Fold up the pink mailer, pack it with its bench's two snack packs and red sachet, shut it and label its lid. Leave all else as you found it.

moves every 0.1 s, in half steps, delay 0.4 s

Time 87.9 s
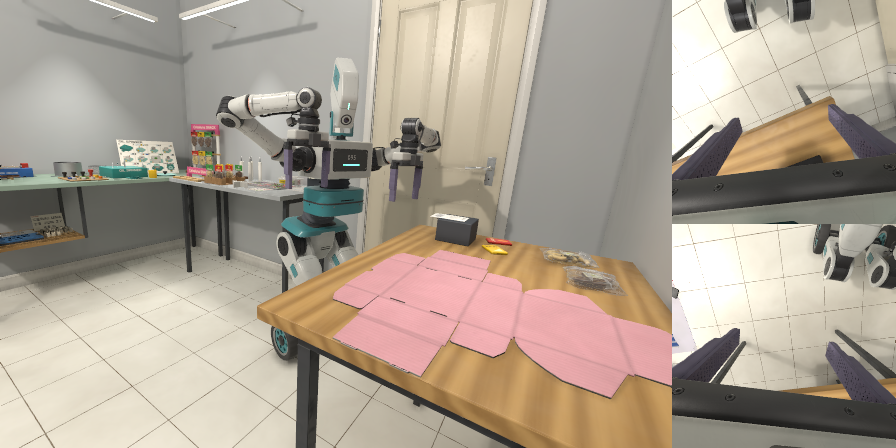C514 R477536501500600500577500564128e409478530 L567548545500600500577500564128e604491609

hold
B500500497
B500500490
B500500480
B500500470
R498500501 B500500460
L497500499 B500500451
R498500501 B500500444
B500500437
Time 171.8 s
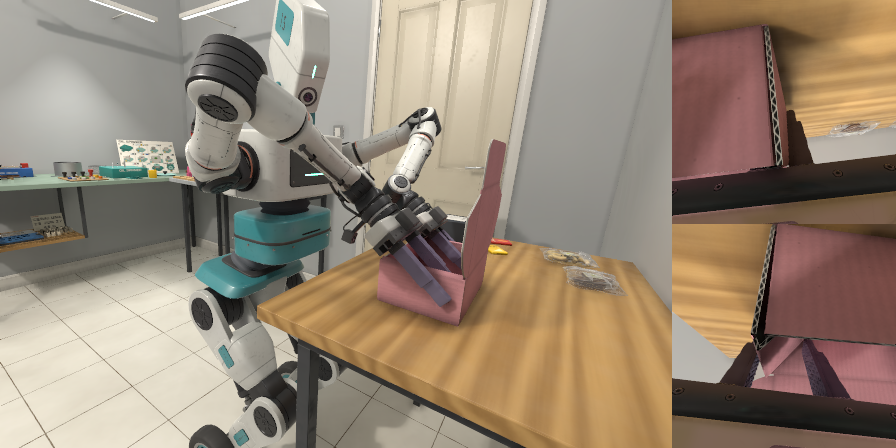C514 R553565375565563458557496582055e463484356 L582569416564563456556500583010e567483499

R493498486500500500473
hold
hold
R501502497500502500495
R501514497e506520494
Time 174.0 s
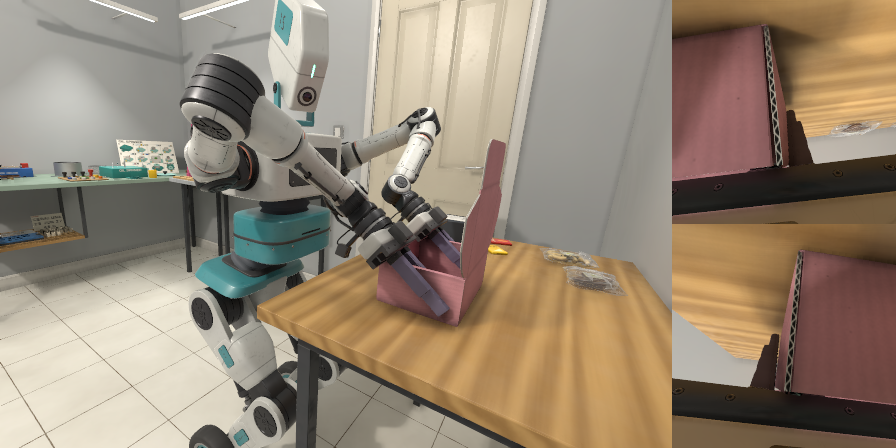C514 R550570371564564457556499583030e462490352 L581569416564563456557500582016e567483499

R505506490 L503504497496502495500
R505492490 L502498495
R506484492 L501496496
R505486496
L501500497499500496500
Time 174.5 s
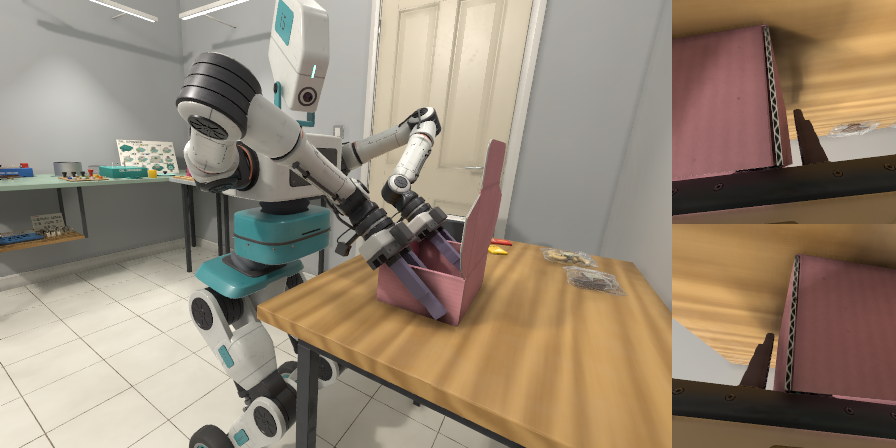C514 R550570371564565458556498583030e462490352 L581569416564563456557500582029e567483499

hold
hold
hold
hold
hold
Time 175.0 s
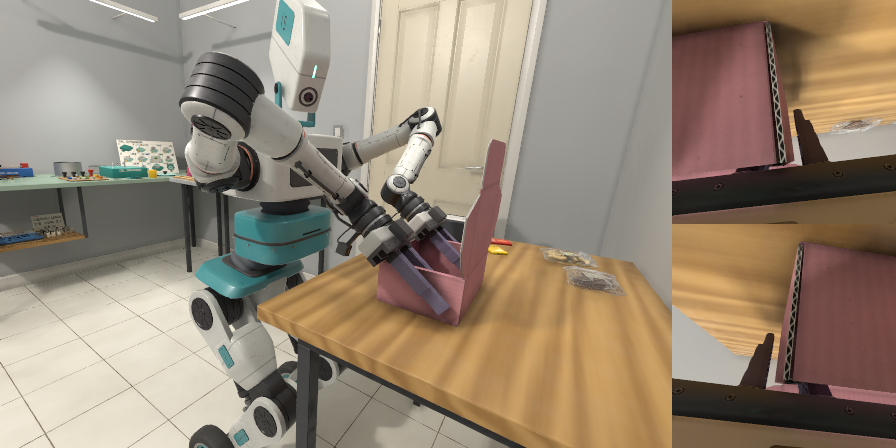C514 R550568370565561455557500582030e462490353 L581568415565561455557500582029e567482499

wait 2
R495474504505500509500 L498472505505500507500
R488446508510500516500 L493442511509500514500
R487442511508498510500 L486424514508500510500
R488458508503500503500 L482428515503498503500e476452534
R489466506504504501500 L489436523498494507500e480460545
R490464508511508500500 L501444538496490512500
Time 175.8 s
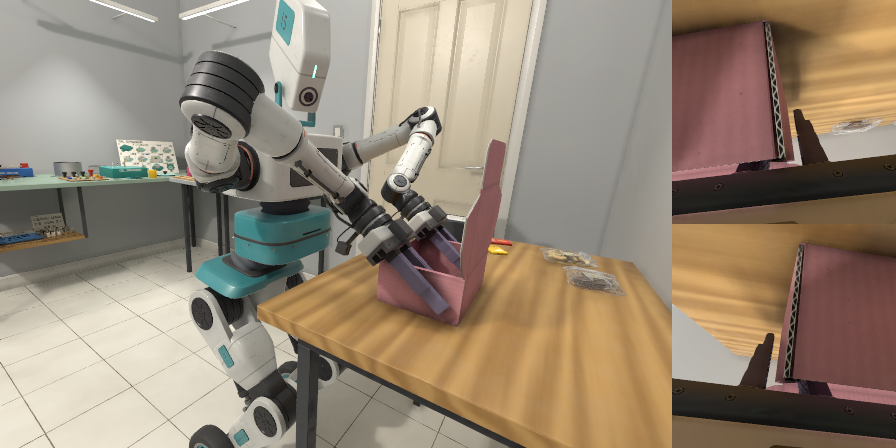C514 R550564371563564456557500582030e459485353 L581564416563564456557500582029e565477503

R487464507519514500500e476480504 L516460552494484519500
R484466502525522499500 L527478563494478524500
R478468497527524499500 L534490566492476526500
R475472494528526501500 L537496568492476526500
R471478491528526501500 L536496566494474525500
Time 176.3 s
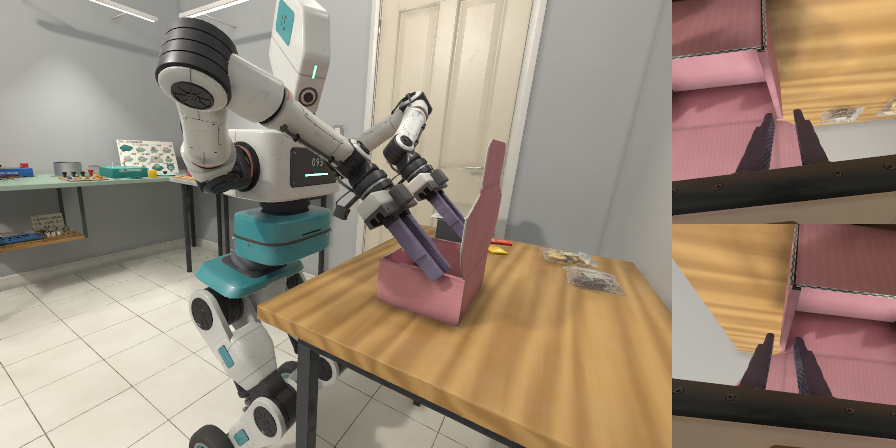C514 R547553373560569459559497581030e454480354 L579547422559569459554504584029e561469514

R469482490526526501500 L538496565496474525500e499520562
R466486487524528502500 L544498559496474525500e498520549
R466488487524528502500 L552502550496472525540e501522534
R465488485524528502500 L563508528498472524540
R465490485525530504500 L570512507500472523540
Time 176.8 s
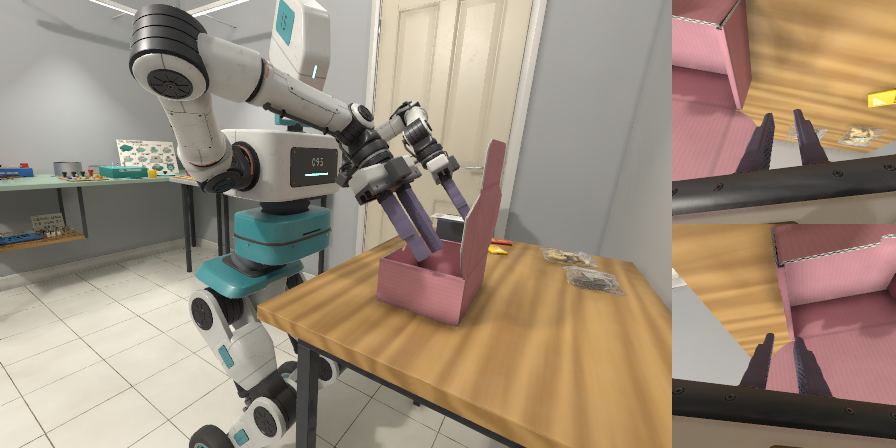C514 R539544372550579466577477560030e443478353 L588544442548581466528522593030e563475539

R467490484523530505500 L574516493499470522540
R465490485523530505500 L573516485498470520540
R465488485521530505500 L572516481500470519540
R465490485519530506500e481498500 L572516483501470521525
R465490485519532506500e484496502 L574516482500470519500
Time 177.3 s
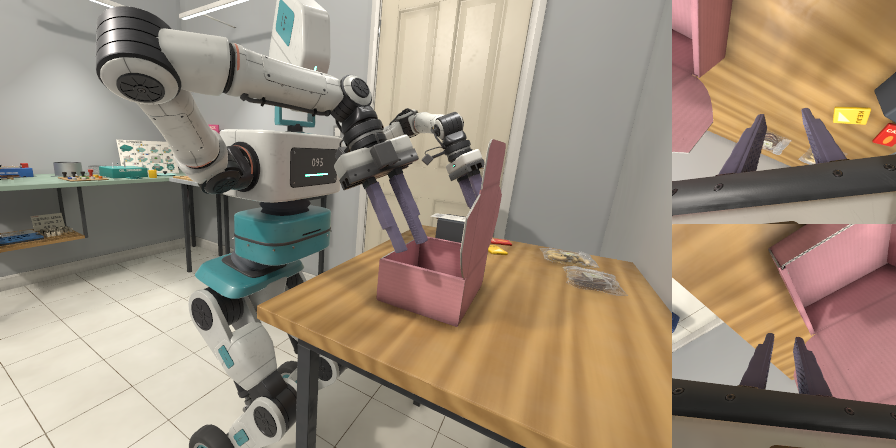C514 R530540368540588473590468530030e436480351 L604545450536590475497528596075e566480539

R466488487519532506500e484500502 L569514484502472516500
R465490485518532508500 L543508489501482508500
R467490486515530507500
R480492492510518505500 L503498501499498498500
R493498498
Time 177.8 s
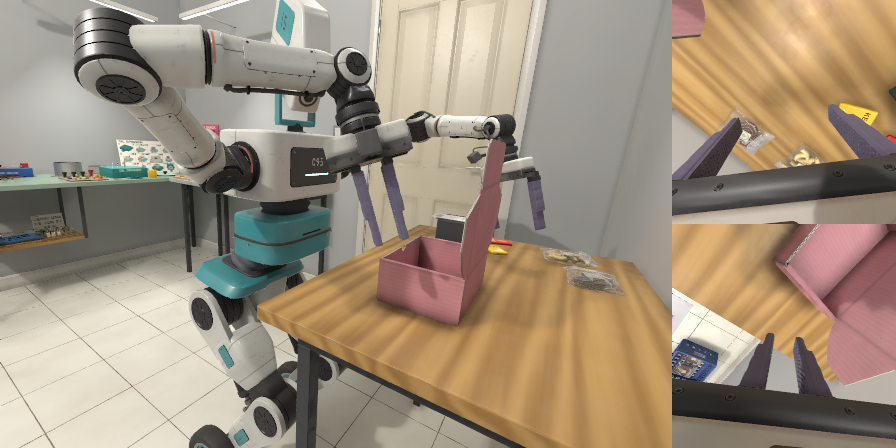C514 R520537364528594481595470496030e430480351 L624550446522596484465523591128e571485519

hold
R500502500498500501500
hold
hold
hold
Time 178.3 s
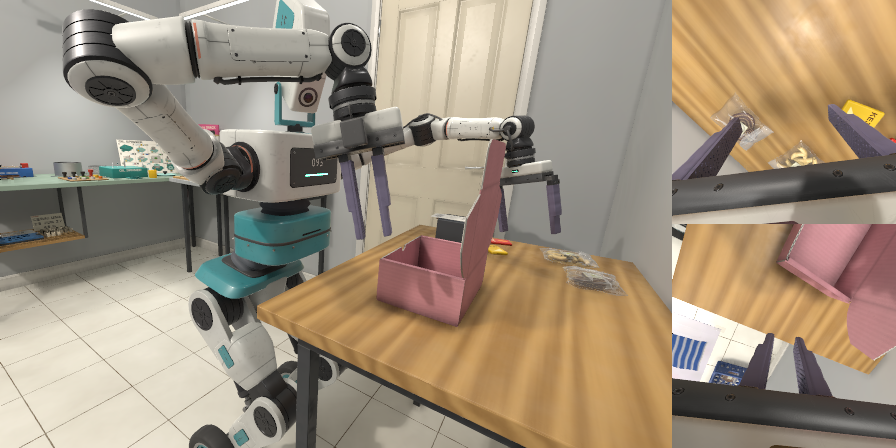C514 R515535362521597486594476477030e429481351 L627551444521597485460522589128e571486517

L501498502
hold
hold
hold
L501500502
B500500499
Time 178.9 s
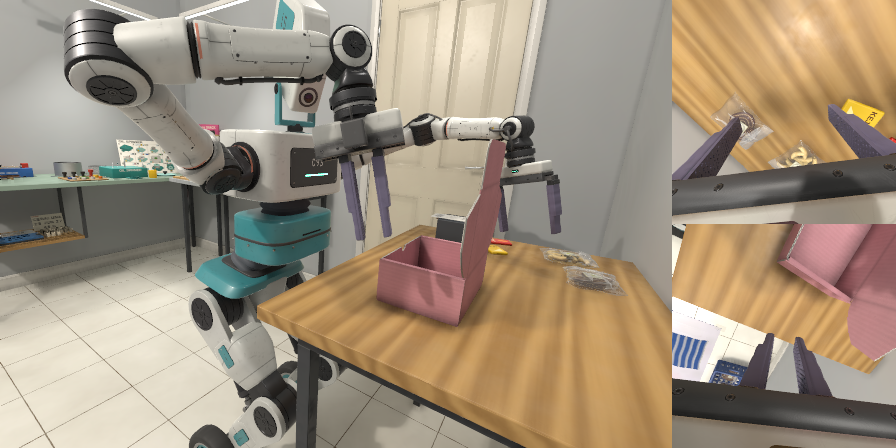C514 R515536362521597485594476477030e429481351 L627550445521597485460522589128e571486517

R497500499 L501500504 B500500497
R495500498500502500500 L501500504 B500500496
R495500498 L500500506500498500500 B500500495
R496500499 L501500510 B501500493
R495500498 L502500512500498500500 B501500492
R497500497500502500500 L503500514500498500500 B500500491
R495500498 L503500520500496500500 B500500490
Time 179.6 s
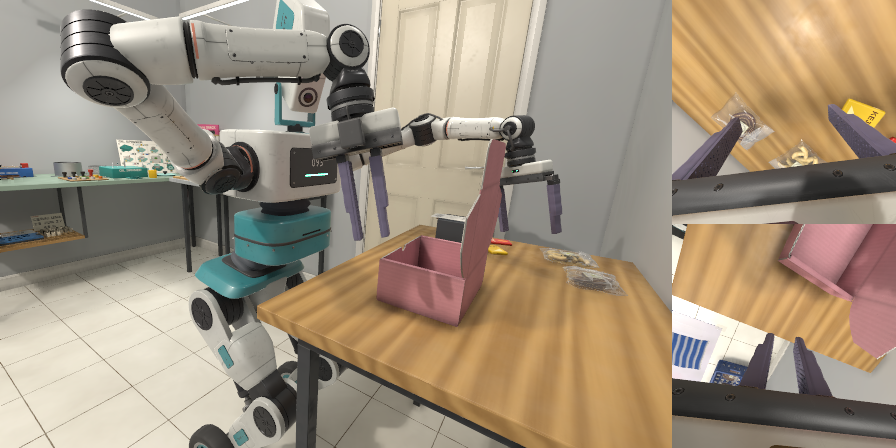C514 R513536361521597485594476475030e427481351 L627550444521597485460522589128e572486517

L504500524500496500500 B501500489
R495500498 L504500524502496499500 B501500487
R495500498500502500500 L503500527502496499500e497492520 B501500486
R495500498 L504498530500496500500e498492524 B501500485
R497500499 L506500534500494500500 B501500484
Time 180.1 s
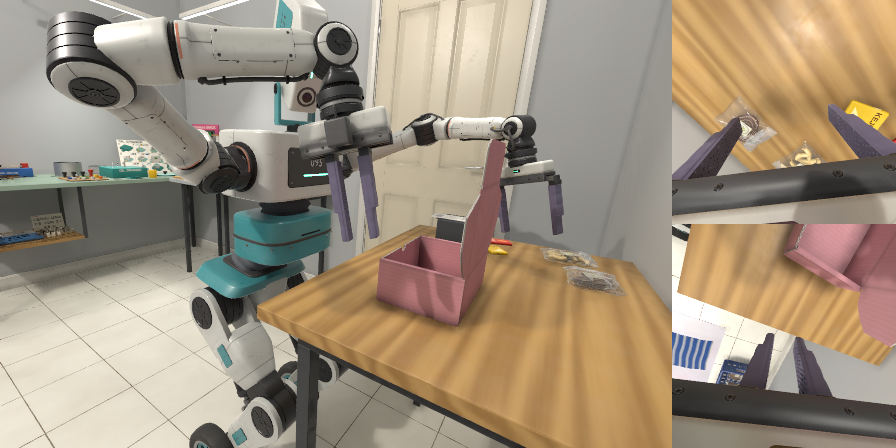C514 R508535358520597484593476471030e422482352 L627550443521597485461522589128e574486516

R497500499 L506502536500494500500 B500500483
R496500499 L505500537500494500500 B500500483
R496500499500502500500 L506498540500492500500 B501500482
R497500499 L509500543500492500500 B501500480
R497500497 L507502544501494502500 B501500479
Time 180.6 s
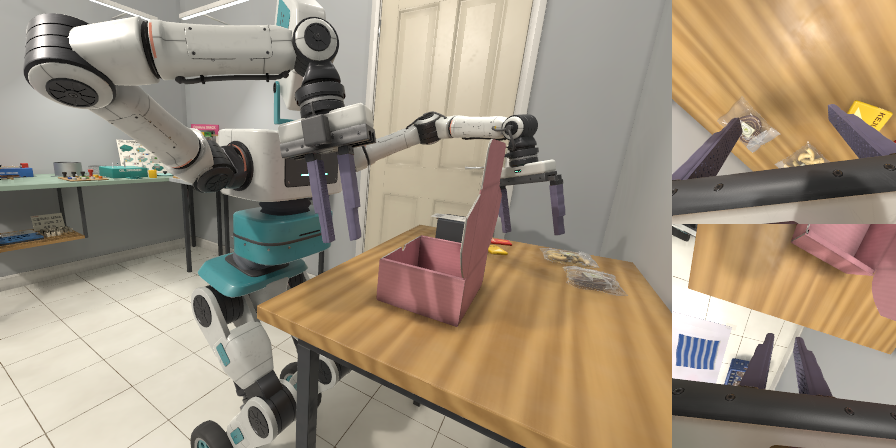C514 R501536355519597483590476465030e413482354 L627550441521597485462522590128e576484516

R496500499 L506500547501494502500 B501500479
R496500499 L509500550500492500500 B501500479
L510500552500490500500 B501500478
L508500552500490500500 B502500477
R497500499500502500500 L508500552502492499500 B502500476
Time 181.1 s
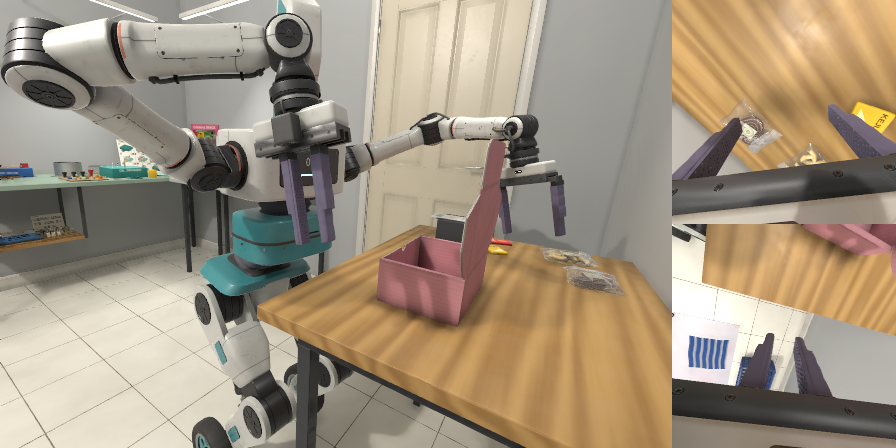C514 R491536351518597481587476458030e404482357 L626550439520597485463522590128e579485517

R497500499 L511500554502492499500e494504543 B501500476
L510500558500490500500e495506544 B501500476
L511500560500490500500 B501500476
R500500500 L510500558501490502500 B501500476
L510500558501490502500 B501500476
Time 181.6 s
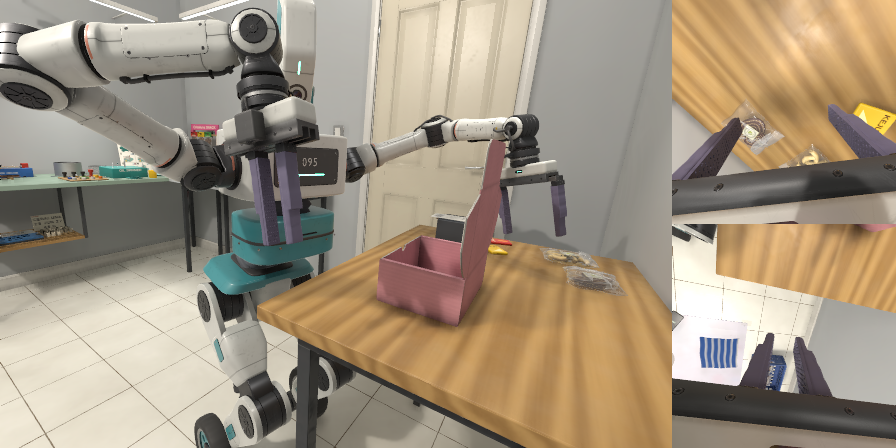C514 R479536348516597480583476449030e393483362 L626550438521597485463522590128e583487517

L511500560500490500500 B501500475
L510500558502490499500 B502500475
R498500501 L510500558502490499500 B502500476
L511502560500490500500 B501500476
R500500500 L511500560500490500500 B501500476
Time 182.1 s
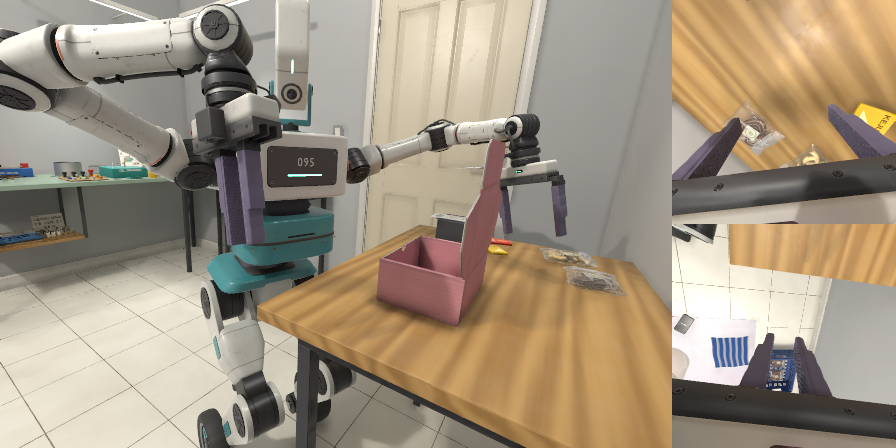C514 R467536346514597478578476442030e383483368 L626550438520597484463522590128e586492519

L510500558500492500500 B501500476
L511500555503492501500 B501500477
R502500499 L512500557503490501500 B501500477
L509500556500490500500 B501500478
R503500501 L509500554500490500500 B501500478
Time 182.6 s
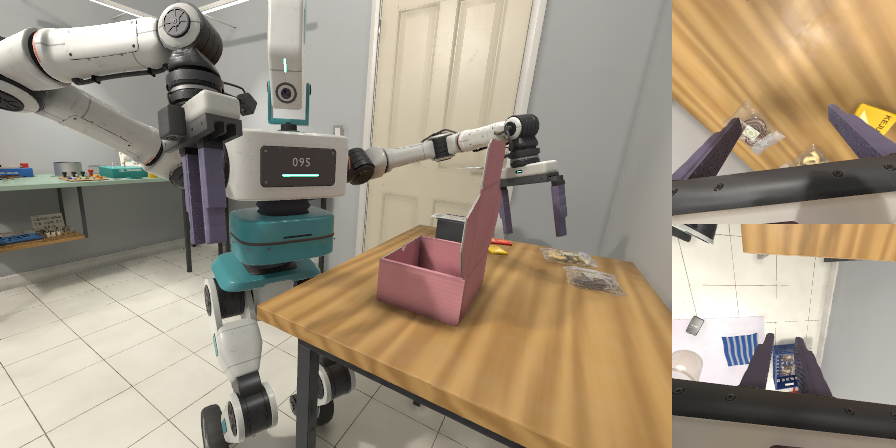C514 R456535345512597477572476435030e374483375 L626550438521596484463523590128e589501518

R503500501 L509500554502490499500 B501500479
R504500499500498500500 L510500552502492499500 B501500480
R504500499 L510500552500492500500 B501500481
L509500550500492500500 B501500481
R502500499 L509502548502492499500e492540513 B501500482
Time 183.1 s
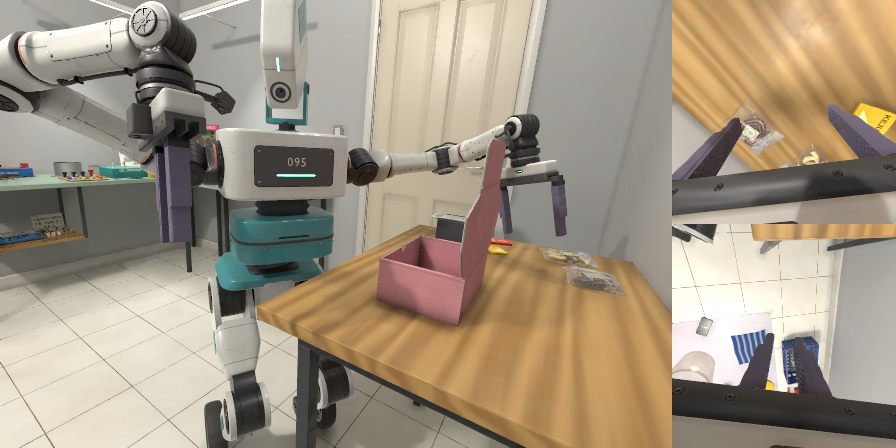C514 R445535346510597476566476429030e366483382 L626550438520597485463522590128e591512516

R504500499 L507500544502492499500 B501500483
L508500542500492500500 B501500484
R504500499500498500500 L508502542501494502500 B501500485
R504500499 L506502540503494501500e490514520 B501500487
R506500500 L506500536502494499500e491502522 B501500488
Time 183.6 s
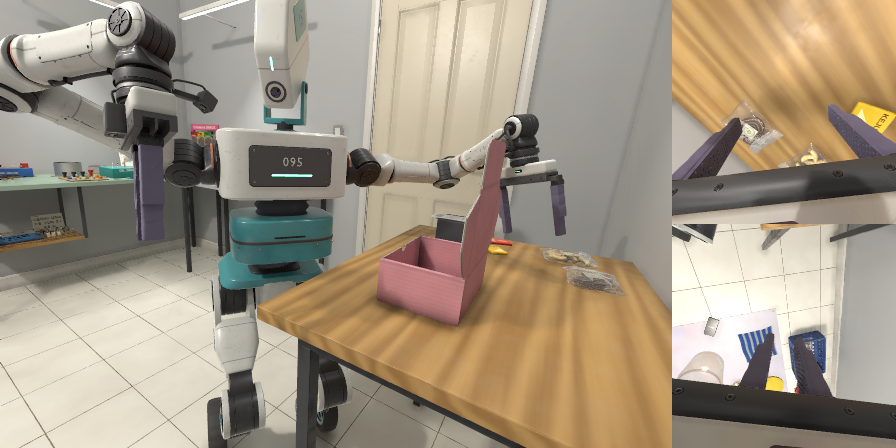C514 R437536346508597476561476425030e361482388 L627550439521597485463522590128e592524511

R504500501 L505500532500494500500e491502522 B501500489
R504500499 L506500530500494500500e492506518 B500500489
R504500499500498500500 L506500528e493504515 B500500491
R504500499 L504500524500496500500e494502513 B500500492
R504500499 L504500522500496500500e494504513 B501500494
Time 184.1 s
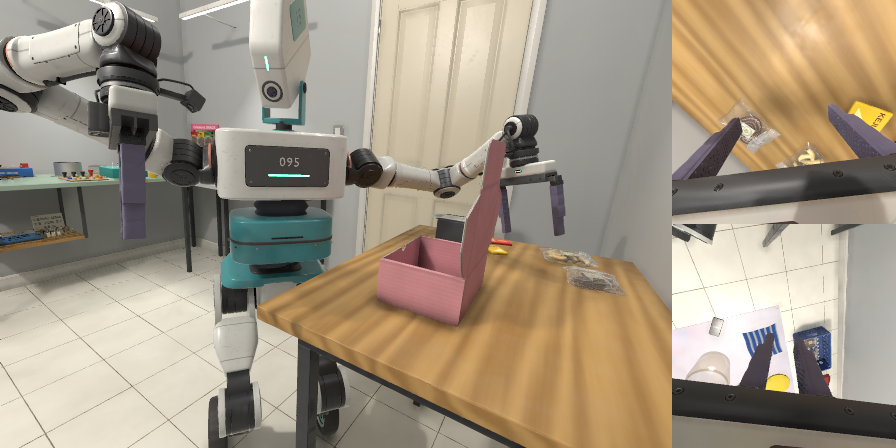C514 R432535347507597475558476422030e358482392 L627550441521597485462522590128e592528509

R506500498 L503500520500496500500e495502510 B500500495
R506500500500498500500 L502500516 B500500496
R504500501 L502500512500498500500
R504500499 L503500509 B500500499
R506500498 L503500508502498499500
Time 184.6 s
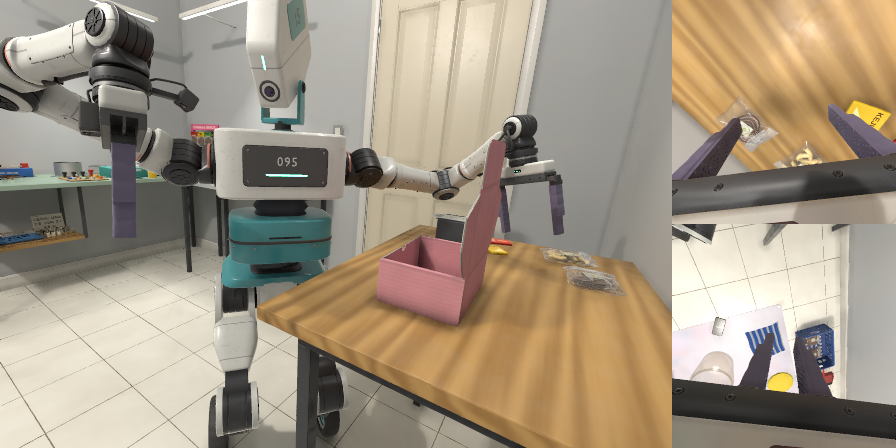C514 R429535347507597475556476421030e357482394 L627550442521597485461522589128e591529509

L500500506
R504500499500498500500 L499500504
L501500502
hold
hold
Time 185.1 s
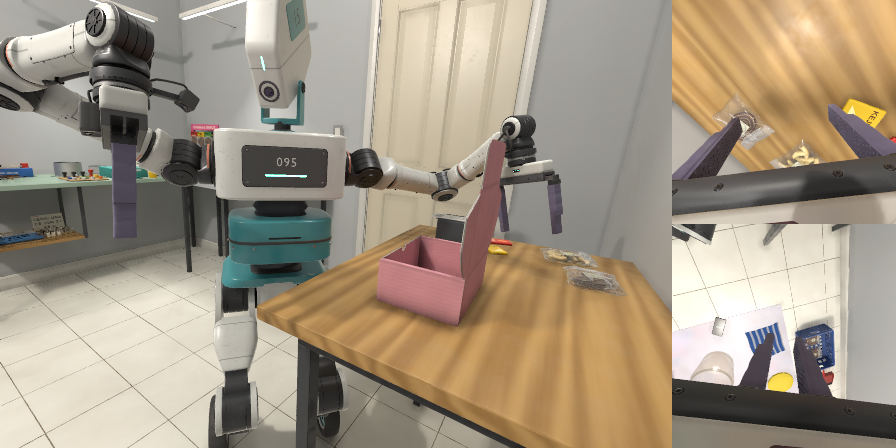C514 R430535347507597475556476421030e357481394 L628550444521597486460522589128e590530510

L530506477507486502500
L559512451513472502500
L570516439518466502500
L570516441517464500500
L570516441515464501500
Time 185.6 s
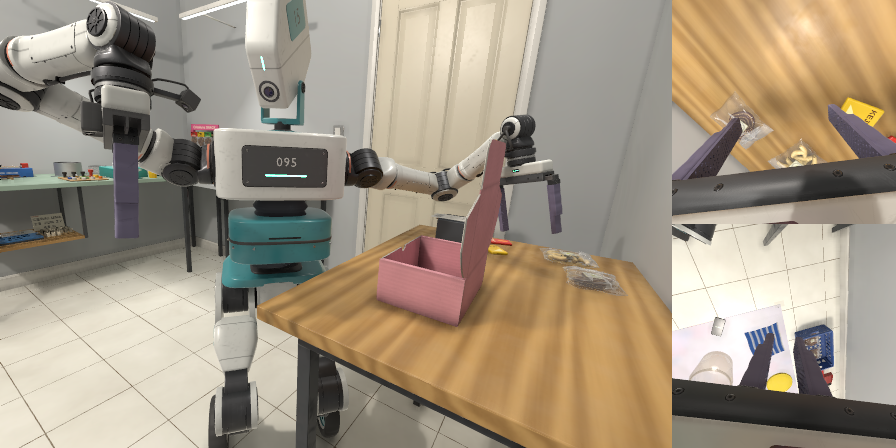C514 R430535347507597475557476422030e357481394 L628550444521597487459521588128e592527508

L567514444515466501500
L557512452515470499500
L548508462513472500500
L533506473508478499500
hold
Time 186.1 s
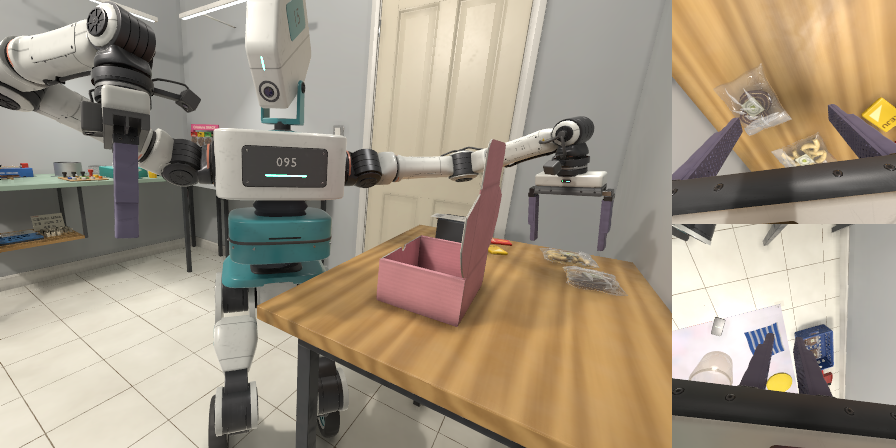C514 R430535347507597475557476422030e357481394 L647555429518598509432506573128e598507481

hold
hold
L501504497
L501526496500498500500
L498548494500496500500
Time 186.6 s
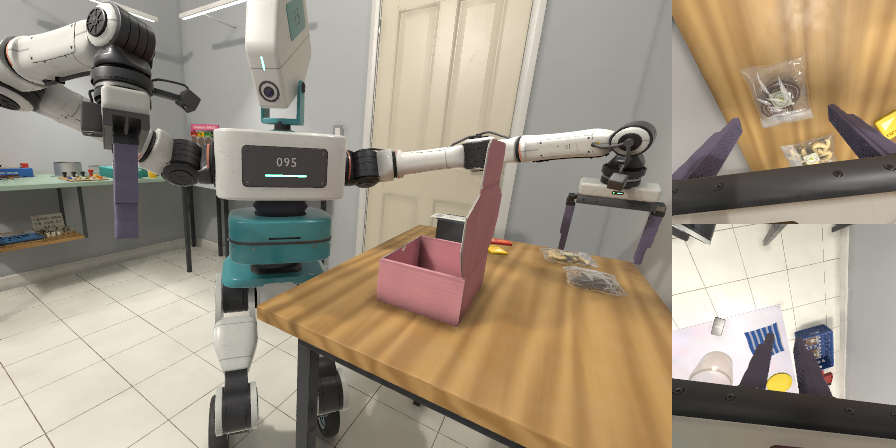C514 R430535347507597475557476422030e357481394 L656556422515597521419499559128e595502463

L499560496500494500500
L499558498
L499550498
L499540498
L500522500
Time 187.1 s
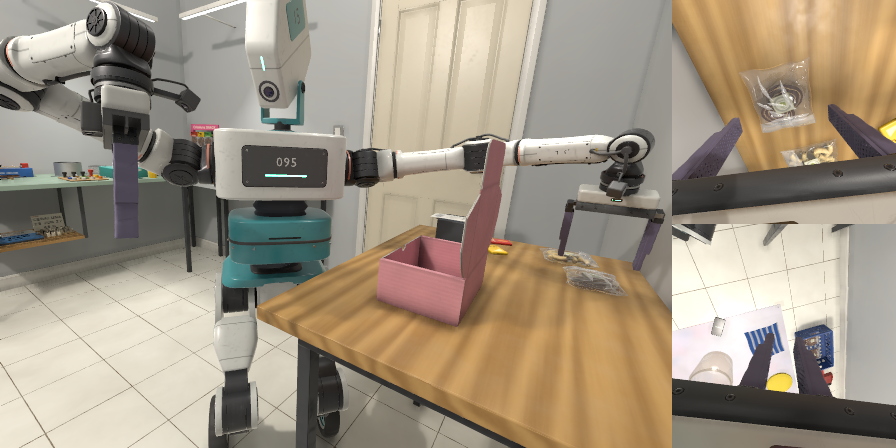C514 R430535347507597475557476422030e357481394 L656563421515597521418500558128e596505463

hold
L500500500
L500500500500500500497
hold
L500500500500500500496
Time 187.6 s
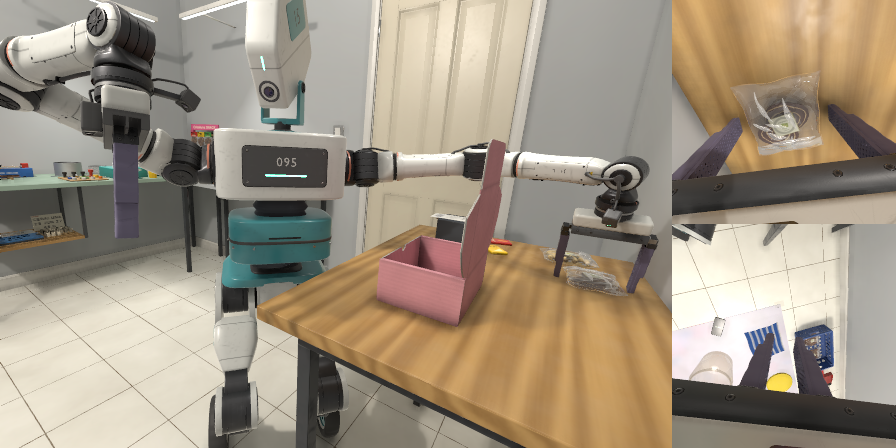C514 R430535347507597475557476422030e357481394 L656574421514597521418500557128e597508463

hold
hold
L500498500500500500497
hold
L500500500500500500497
hold
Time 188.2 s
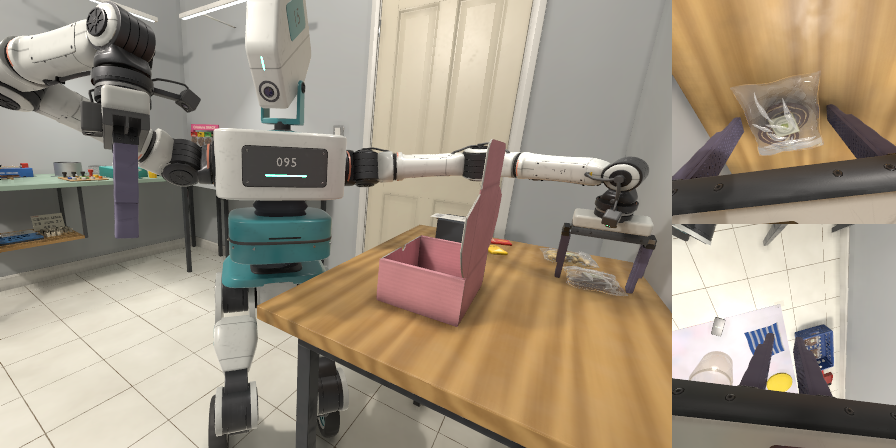C514 R430535347507597475557476422030e357481394 L656574421514597521418500557124e597508463

L500500500500500500497
L500500500
L500500500500500500497
hold
L500500500500500500497
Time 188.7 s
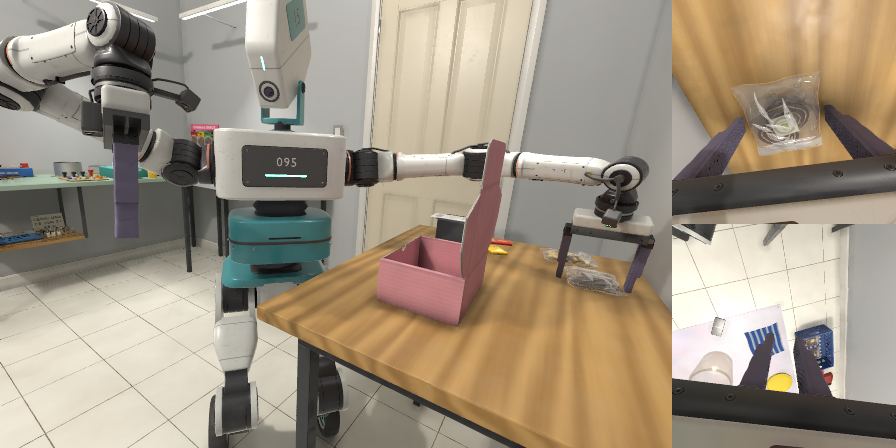C514 R430535347507597475557476422030e357481394 L656574421514597521418500557115e597508463

hold
hold
L500500500500500500497
hold
hold
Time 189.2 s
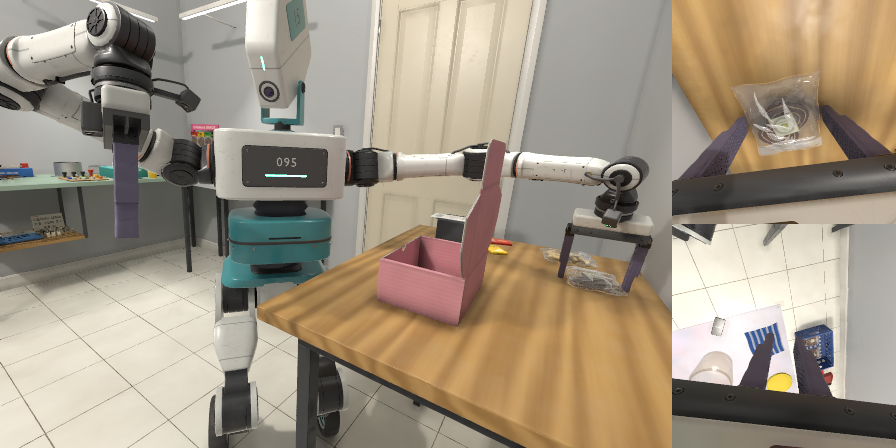C514 R430535347507597475557476422030e357481394 L656574421514597521418500557109e597508463

L500500500500500500497
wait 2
L497466503499514503500
L491434510498530505500
L471438527498538505500
L454464544498538505500
L443482554498536505500
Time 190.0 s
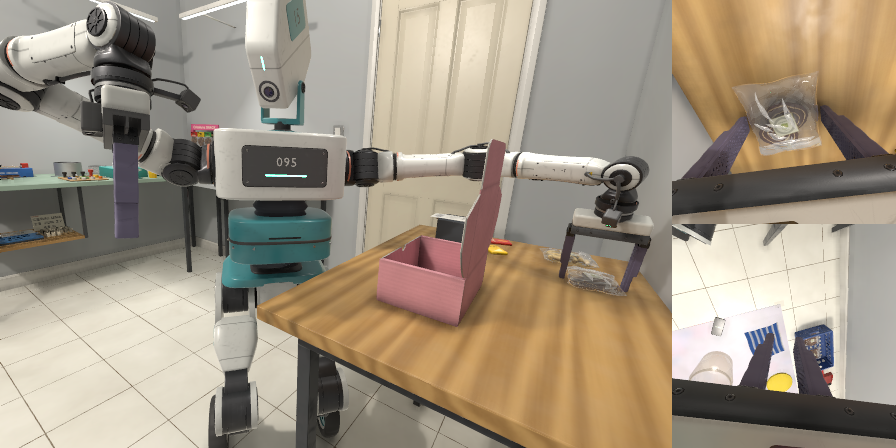C514 R430536347507597475557476422030e357481394 L655571421515597520420499560106e597508464

L439492556499536503500
L437498556499536503500
L438502558499536504500
L438502558499538504500
L435500557499538504500e475554566
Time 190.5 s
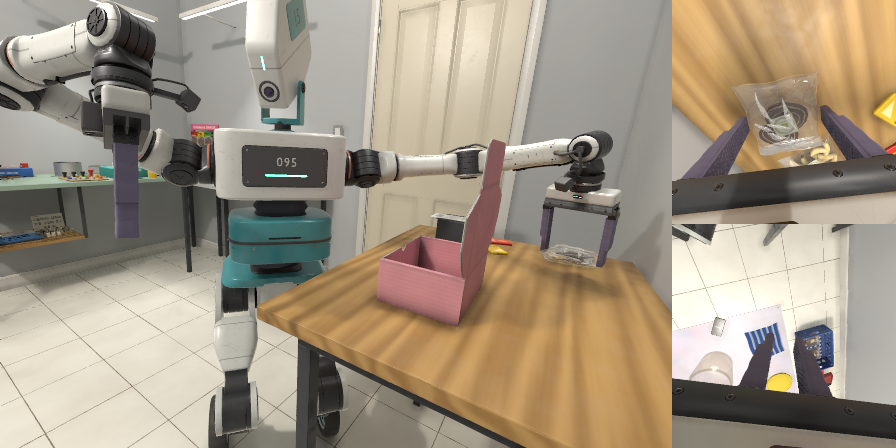C514 R430535347507597475557476422030e357481394 L643561432518598512446500584106e597512489

L434496553499536503500e472546563
L433494551499536503500e468528565
L433486549501538502500e468516558
L431478544500538500500e466502559
L430472536500536500500e468488554
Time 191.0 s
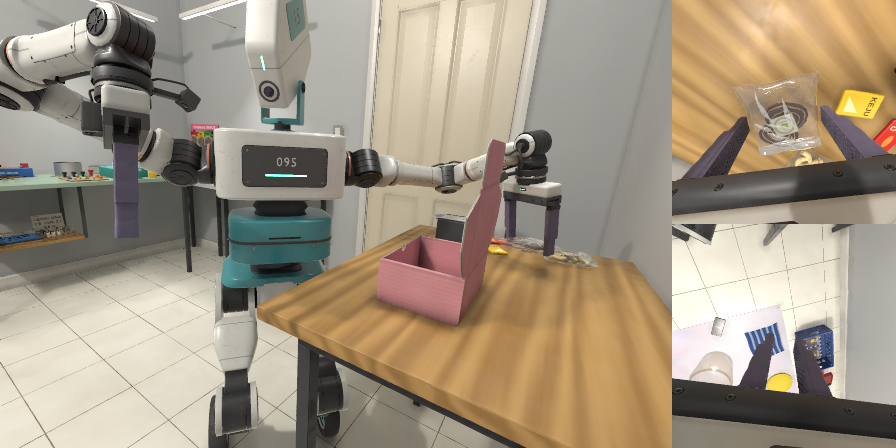C514 R430535347507597475557476422030e357481394 L626561447519598503479501598106e591526510

L428468530502536499500e472484546
L428464517502538499500e479480535
L425464505500538500500e485472522
L428468488499538498500e493466511
L430474470499538498500e508468493
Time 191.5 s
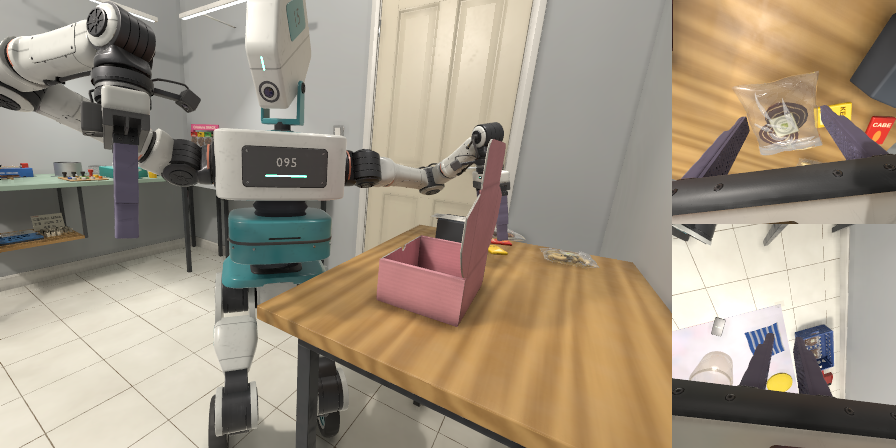C514 R430535347507597475557476422030e357481394 L609555457521598496511502599106e583527523

L434482451499536498500e522464477
Re502500499 L440490439501534496500e529458462
L446494432499522498500e539462442
L451498428501510502500
L453498428
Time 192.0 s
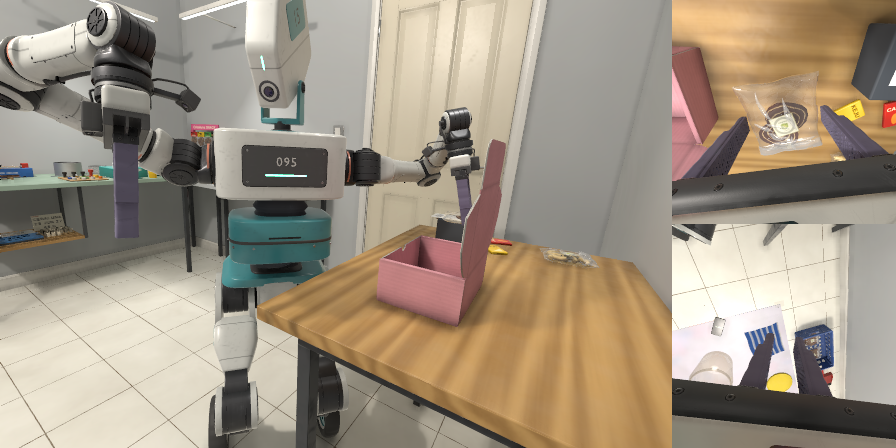C514 R430536347507597475557476422030e357481394 L588546453522597487548501588106e581518526

L454498429
L456498435498500501500
Re500502500 L459498438e523498398
L458498436e511486400
L455494433e506478404
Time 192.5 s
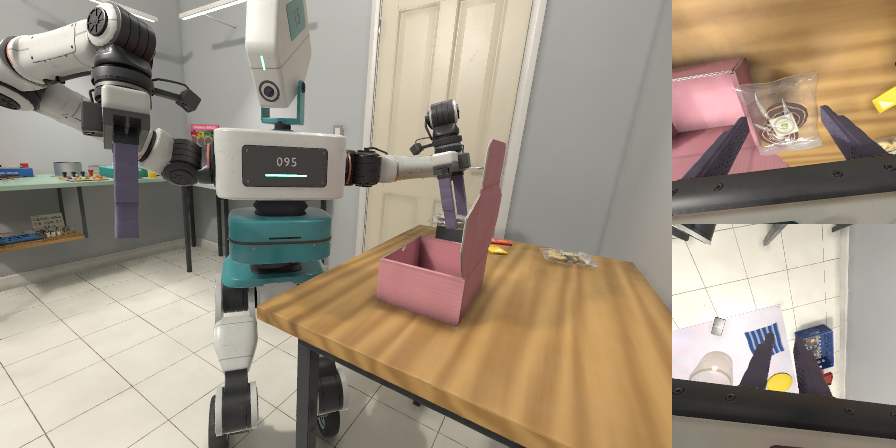C514 R430535347507597475557476422030e357481394 L575545434521597486557499582106e595513502

L452498432e497478403
L454498431e492476412
L457500433e485468422
L459504438e484466438
L473526454e490480465
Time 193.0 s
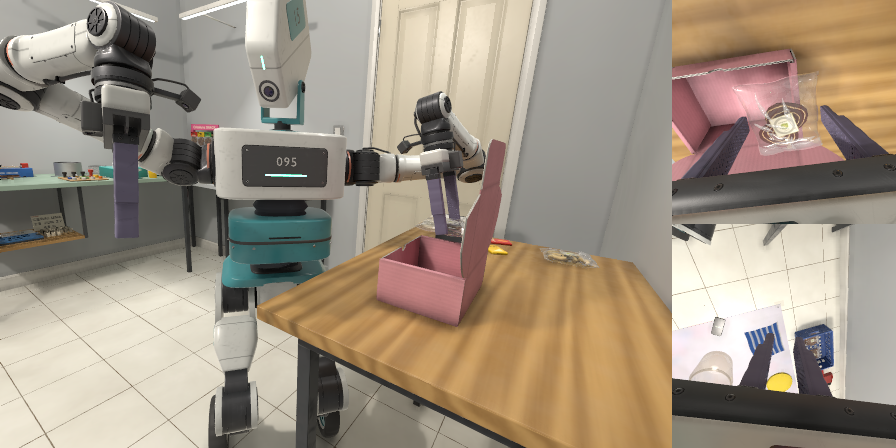C514 R430535347507597475557476422030e357481394 L563545416522597486556500583106e598510473

L489556474e499506492
L500574487e505520507
L504578494
L504572499
L502564499
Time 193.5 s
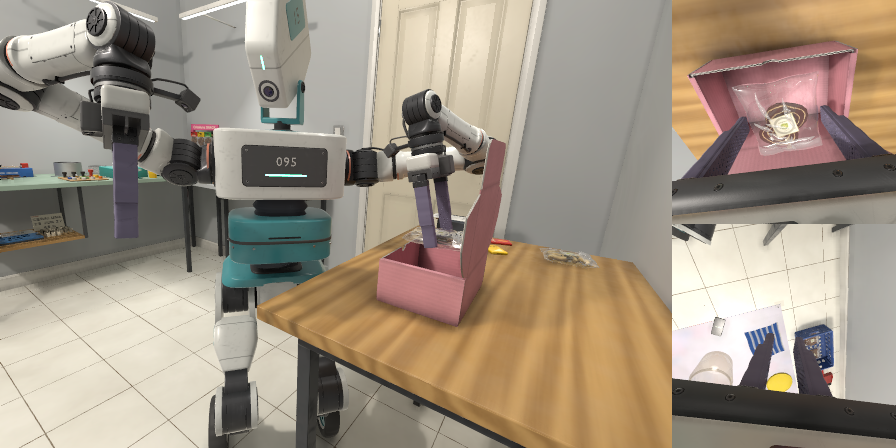C514 R430536347507597475557476422030e357481394 L555551402522597486556500583106e595504459

L502552499
L502542499
L502526499
L500510500500500500519
hold
